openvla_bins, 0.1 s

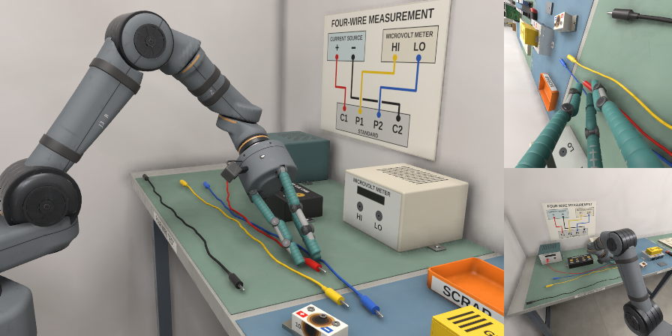R 91 136 738, 39 79 -47, -91 42 -5, 22. Base. Camera 333, 0 -97 -24

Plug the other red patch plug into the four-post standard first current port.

128 128 128 128 128 128 44 128 128 128
